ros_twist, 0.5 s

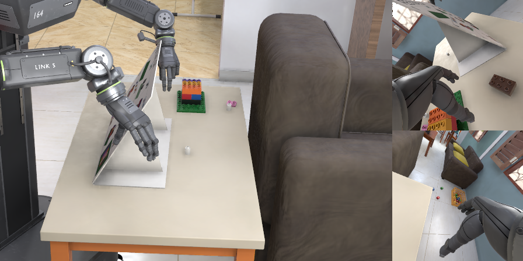R 520 -227 242, 0 0 -100, 100 0 0, 81, tips 13 -10 103, 18 89 104, 3 90 105, -11 90 102, -24 88 86. L 197 444 82, 0 1 -100, -66 75 0, 77, tips 13 6 104, 20 -84 106, 5 -84 105, -8 -34 56, -18 -33 50. Base. Camera 1198 -1279 923, -40 80 -45, 88 47 5

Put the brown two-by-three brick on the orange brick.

right_twist: {linear: {x: 0.000, y: 0.000, z: 0.000}, angular: {x: 0.00, y: 0.00, z: 0.00}}
right_gripper: {position: 0.081}
right_thumb: {thumb_x: 0.000, thumb_y: 0.000, thumb_z: 0.000}
right_index: {index_x: 0.000, index_y: 0.000, index_z: 0.000}
right_middle: {middle_x: 0.000, middle_y: 0.000, middle_z: 0.000}
right_ring: {ring_x: 0.000, ring_y: 0.000, ring_z: 0.000}
right_little: {little_x: 0.000, little_y: 0.000, little_z: 0.000}
left_twist: {linear: {x: -0.069, y: -0.054, z: -0.036}, angular: {x: 0.00, y: 0.01, z: -1.32}}
left_gripper: {position: 0.078}
left_thumb: {thumb_x: 0.000, thumb_y: 0.000, thumb_z: 0.000}
left_index: {index_x: 0.000, index_y: 0.000, index_z: 0.000}
left_middle: {middle_x: 0.000, middle_y: 0.000, middle_z: 0.000}
left_ring: {ring_x: 0.000, ring_y: 0.000, ring_z: 0.000}
left_little: {little_x: 0.000, little_y: 0.000, little_z: 0.000}
cmd_vel: {linear: {x: 0.000, y: 0.000}, angular: {z: 0.000}}
